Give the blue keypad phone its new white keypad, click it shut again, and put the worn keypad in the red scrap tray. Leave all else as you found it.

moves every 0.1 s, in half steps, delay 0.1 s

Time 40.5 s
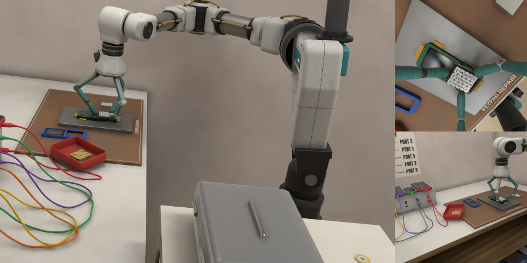C521 R455647619499600500599501513047t500470668i526515668m474515668e513574691

Rt500505500i496498500m504497500
Rt500504501i496497500m504497500
Rt500504501i499500500m500499500
Rt500499500i498500499m501500499
Rt500503498i495498498m505498498
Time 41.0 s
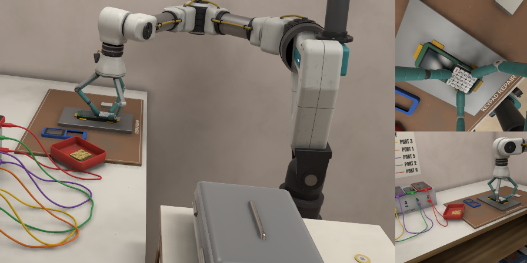C521 R455647619500600500599500513038t500476668i523513668m477512668e513574690

Rt500504498i494497497m507497498
R504496497i493497497m507497498
R502490498t500504498i492496497m508497497
R502484498t500504498i491496496m509497496
R502480498t500504498i490496496m510497496
R502484498t500504498i490496496m510496496
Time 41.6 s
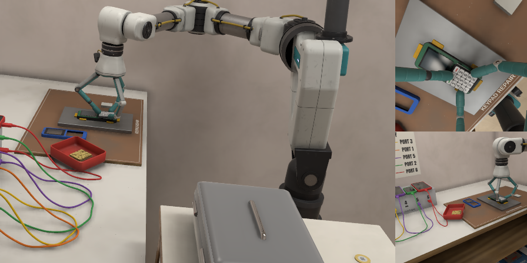C521 R455647619500600500599500513035t500479665i523512667m477511667e513573690

Rt500505498i489495495m511495495
hold
Ri488495495
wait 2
R504504499499504504500
R504510501497506509500
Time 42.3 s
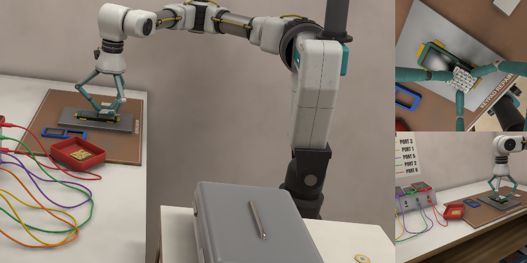C521 R455645619500600500599500513035t500479665i523511667m477510667e513573690

R504512501497506509500
R502508500
hold
hold
hold
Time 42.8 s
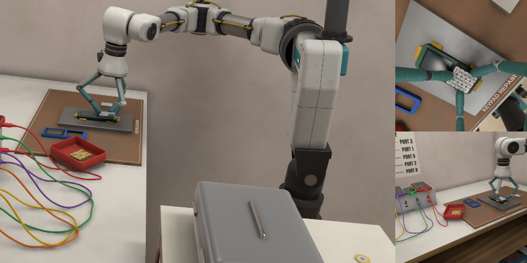C521 R455647619496600499599504510035t500479665i523511667m477510667e515574692

Rt500504498i491497496m509498497
Rt500501499i497499499m503499499
Rt500499500i501500500m499500500
Rt500498500i501501500m499501500
Rt500497500i502501500m498501500
Rt500493501i504503503m496503502
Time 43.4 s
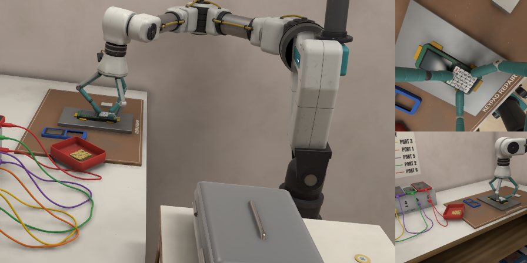C521 R455647619496600499599504510036t500478665i524511667m477511667e515574692

Rt500493504i503503503m496504503
Rt500494504
Rt500497503i501502501
R502492498i501503501
R502484498t500499501
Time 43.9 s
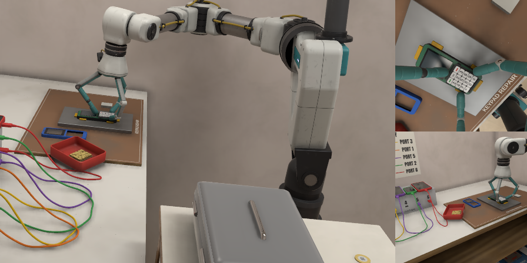C521 R455647619496600499599504510048t500470669i527514670m473515670e515574692

R502466498
R501448496502500498500
R494432489501500496500i500499500
R484428478503500493500e473460470
R477444471
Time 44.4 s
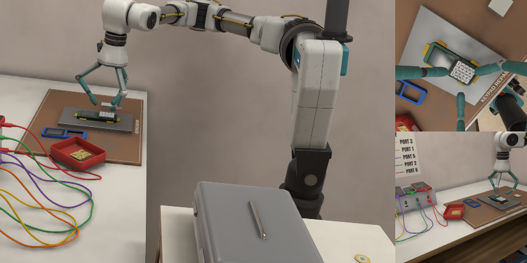C521 R454638619498600499600502510050t500469670i527516671m473515670e514571691

R477468469503500495500
R484488478
hold
hold
hold
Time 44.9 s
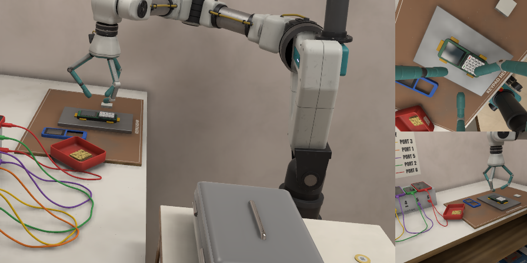C521 R451633614500600501600500510050t500469670i527516671m473515670e508566685

Rt500500501m500501501
Rt500492509i506504509m494504509
Rt500471523i523514523m477514523
Rt500450527i542525527m458525527
Rt500451517i545526517m455526517
Rt500473505
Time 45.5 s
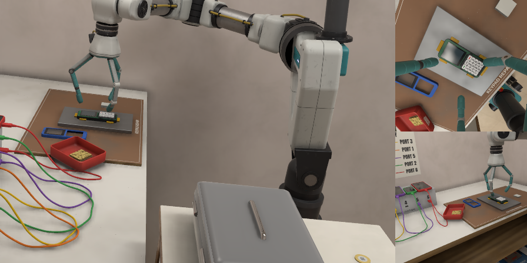C521 R451633615500600501600500510114t500435695i554532695m446531695e508566685

Rt500487500i512506500m488507500
hold
hold
R491498485t500503500i498499500m503498500
R481498473t500509500i493496500m508495500
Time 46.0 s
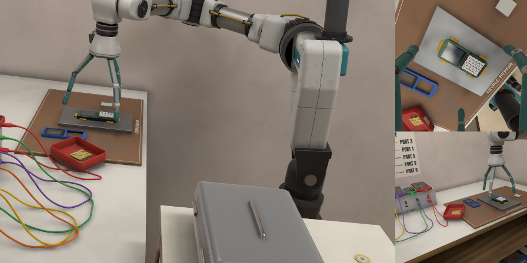C521 R451633615500600501600500510175t500403700i584548700m416549700e508566685

R471498462t500511500i490495500m510494500
R467498457t500511500i490495500m509494500
R467496457498502500500t500510500i491495500m510494500
R467498457t500510500i491495500m509495500
R467498459t500510499i491495499m509495499
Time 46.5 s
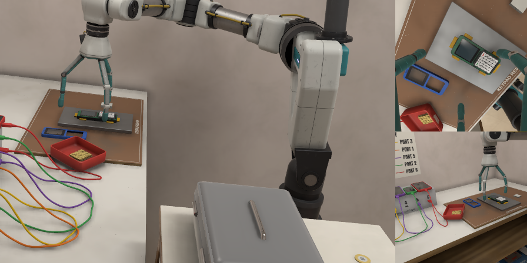C521 R445633608501600500600499509148t500420700i570541700m431540700e503567678

R467498459t500510500i491495500m510495500
R467496457t500511500i490494500m510494500
R467496457500502502500t500512500i489494500m511494500
R467498457t500511500i490494500m510494500
R467498459t500511500i490494500m510494500e480494453
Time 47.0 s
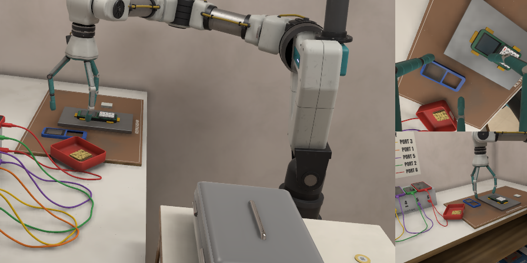C521 R437633599501600500600499508111t500438700i554531700m447531700e498567668

R467498459t500511500i490494500m511494500
R467496459t500511500i490494500m509495500
R468500457t500510499i488493499m512493499
R469506461t500501500i499499500m501499500
R477516469t500501500i501500500m499501500
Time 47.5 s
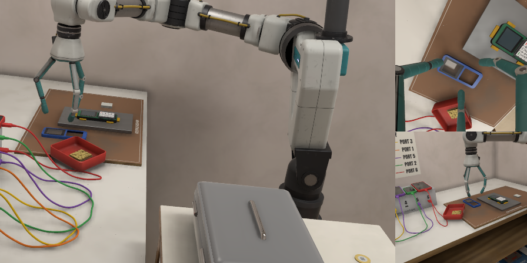C521 R429633590500600500600500508070t500457699i536521699m465520699e493566654

R487524480t500499500
R494520491
hold
hold
hold
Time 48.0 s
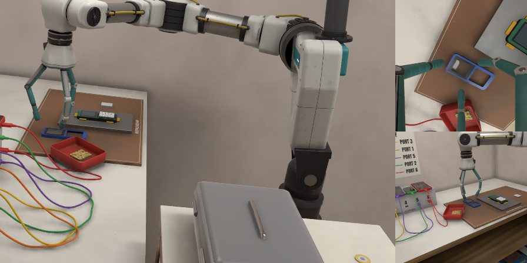C521 R426637586500600500600500508075t500456699i538522699m462522699e492568651

R504512497
R504526497
R504538497
R502540498
R504532497
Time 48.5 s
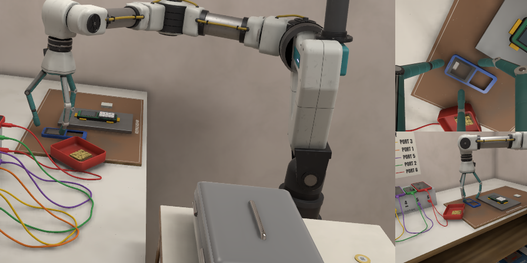C521 R426641586500600500600500508075t500456699i538522699m462522699e492570652

R504522497
hold
hold
hold
Rt500505500i495498500m504497500
Rt500511500i490495500m509494500
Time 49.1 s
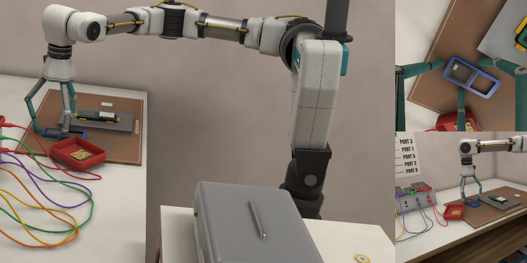C521 R426645586500600500600500508075t500456699i538522699m462522699e492573652

Rt500512500i490494500m510494500
Rt500505500i490494500m509495500
Rt500504500i496497500m504498500
Rm504498499
Rt500510498i488493497m512493497
Rt500516496i479488495m520488495
R502494498t500516495i477487494m521488494
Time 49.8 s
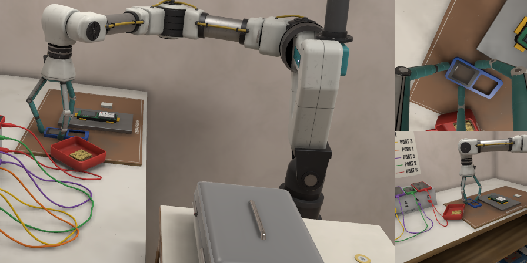C521 R426645586500600500600500508055t500469699i532518699m471517699e492573651

R502480498t500515496m521488494
R505460503
R511436514t500513497e505466519
R523434541e513464544
R536448571e527474577
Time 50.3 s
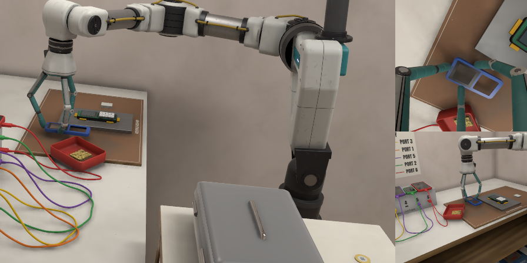C521 R427640587500600500600500508052t500471698i531518699m472517699e492570653

R546470596e538490597
R553486609e548500608
R553496609e551504601
R551502601e552506591
R542510580
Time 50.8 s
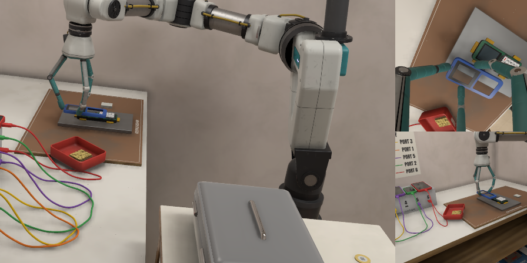C521 R435633606499600499600501508052t500471698i531518699m472516699e500567673

R527518552
R514520526
R508512509i478489494m521489494
R504504501502502500500
hold
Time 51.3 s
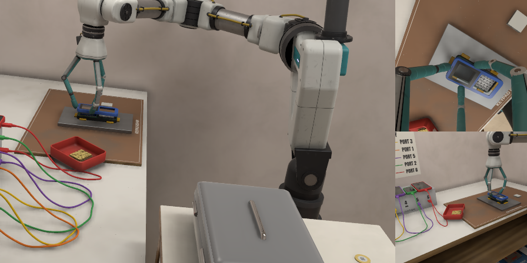C521 R441637618500600499600500508052t500471698i531518699m472517699e507569683

hold
hold
R500506498502500498500
R498514498501502496500
R498516498
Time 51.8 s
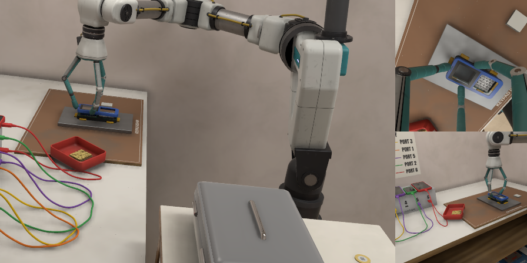C521 R441637618500600500600500507052t500471698i530518699m472517699e506569683

R500512498
R502506498
R502506498500500500500i477489494m522489494
hold
hold
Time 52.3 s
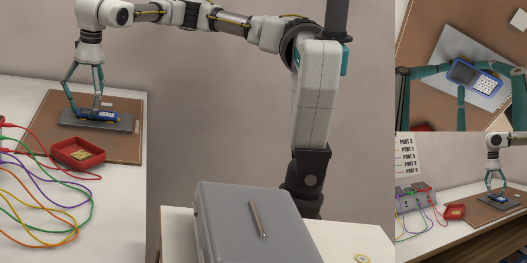C521 R441640618502600501600498506052t500471698i530518699m472517699e506570682

hold
Rt500509498i483492496m517492496
Rt500503499i494497499m506497499
Rt500499500i501500500m499500500
Rt500499500i501501500m499500500
Rt500498500i501501500m499501500
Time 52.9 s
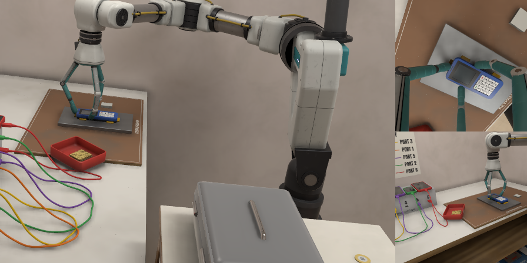C521 R441641618502600500600498506056t500470698i532519699m470518699e506570682

Rt500498500i501501500m499501500
Rt500493500i505502500m495503500
Rt500492501
Ri503501500
Rt500497501i500499500
R502496498i499499500
R504486497t500499500
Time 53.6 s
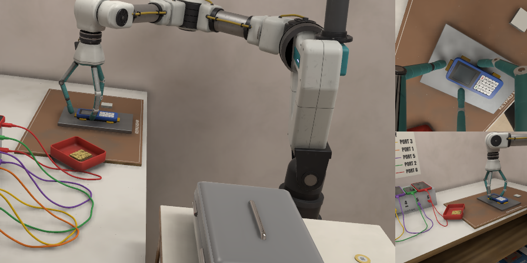C521 R441641618502600500600498506069t500460699i537521699m465521699e506570682

R504474497500500502500
R504468497499500504500
R502470500
R502480500
hold
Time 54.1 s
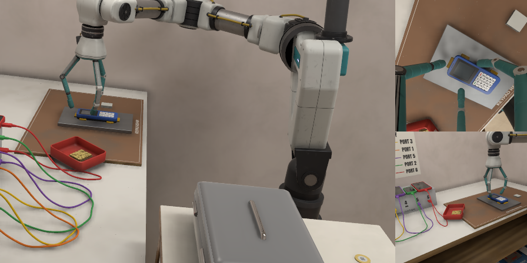C521 R441636618500600500600500506069t500459699i536521699m465521699e506569682

R502494498
hold
hold
R506498497500500502500t500503500i498499500m502498500
R512498498501500504500t500508500i493496500m507496500
R516498499499500506500t500512500i490494500m510494500
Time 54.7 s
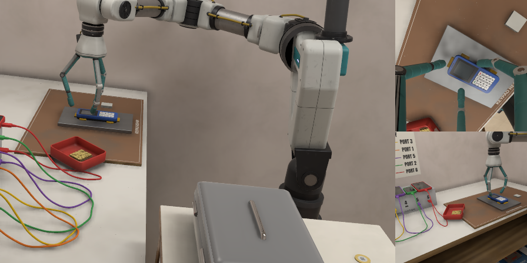C521 R441635618500600500600500506068t500460699i536520699m465520699e506568683

R516498499499500508500t500512500i490494500m510494500
R516498499499498508500t500512500i490494500m510494500
R516498499500498510500t500510500i490494500m510494500
R516498499500498510500t500505500i496498500m504498500
R516498499500500510500t500503500i496498500m504498500
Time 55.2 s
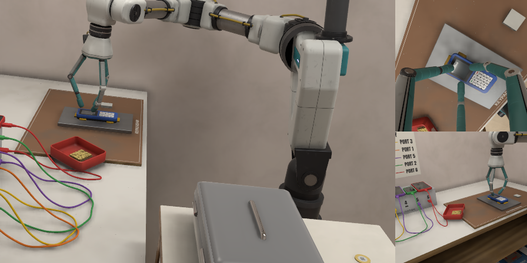C521 R443636619494600499600506507032t500479699i520511699m480511699e509569687

R516498499500500510500t500503499i496498499m504498499
R516500499500500510500t500508498i490494497m510494497e520500523
R514502500500498510500t500501500i499499500m501499500
R514504500500498510500t500497501i502501501m497502501
R510506498m495503502
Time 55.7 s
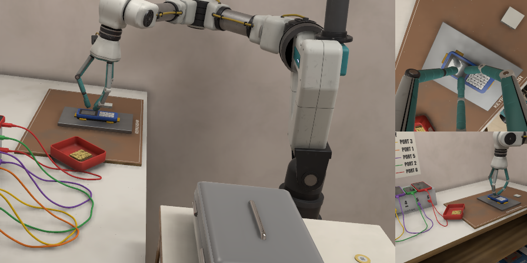C521 R446636619487599499599514507014t500486698i512506698m489506698e513569691

R508508499499500506500
R504510499
R504514497500500502500
R502516498
R502518498
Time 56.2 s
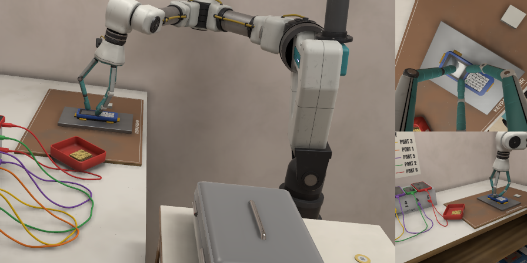C521 R447638619482598498598518508023t500482699i515509699m484509699e515571693

R502524498i500501501
R500528498
R500528498
Ri500502502m499501502
Rm498502502
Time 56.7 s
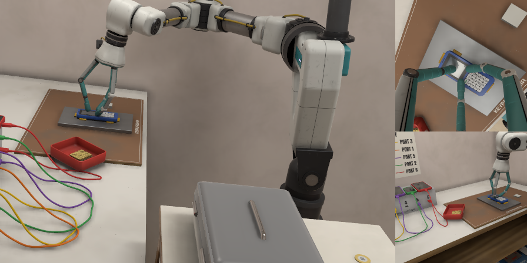C521 R447639619482598499598518508023t500482699i516508698m485508698e515571693

Ri500503503m498502503
hold
R500524498t500496500i504505503m494504503
R500514498500500498500t500490500i510509503m488508503
R500502498499500496500t500486500i517513503m480512503
R500486498501500492500t500484500i525518502m472516502
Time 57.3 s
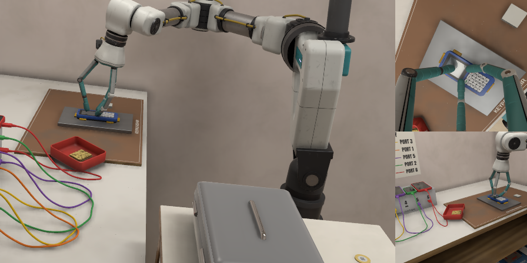C521 R447639619482598499598518508026t500477699i516509698m485509698e515571692

R500470498500500490500t500484500i533521501m465520501
R500458498502500489500t500488500i527516499m475515499
R498448498500500490500i504501499m498501499
R495446497502500488500i493494500m509494500
R493448497502500488500i490493500m511493500
